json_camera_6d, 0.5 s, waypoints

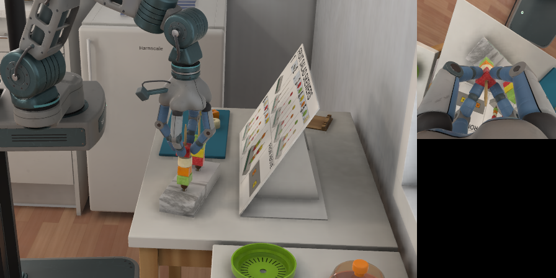R -50 13 1501, -2 90 43, 32 -40 86, 24, tips 0 -22 157, 21 0 157, 0 21 158, -20 0 157. Base. Camera 810, 2 -90 -43
{"arm": {"position": [-0.050, 0.013, 1.501], "rotation": [-0.946, -0.158, 0.284, 0.324, -0.403, 0.856], "gripper": 0.024, "thumb": [0.000, -0.022, 0.157], "index": [0.021, 0.000, 0.157], "middle": [0.000, 0.021, 0.158], "ring": [-0.020, 0.000, 0.157]}, "base": [0.000, 0.000, 0.000]}

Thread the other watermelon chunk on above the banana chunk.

{"arm": {"position": [-0.051, 0.017, 1.504], "rotation": [-0.946, -0.157, 0.285, 0.325, -0.402, 0.856], "gripper": 0.031, "thumb": [0.000, -0.027, 0.157], "index": [0.025, 0.000, 0.157], "middle": [0.000, 0.026, 0.158], "ring": [-0.025, 0.000, 0.158]}, "base": [0.000, 0.000, 0.000]}
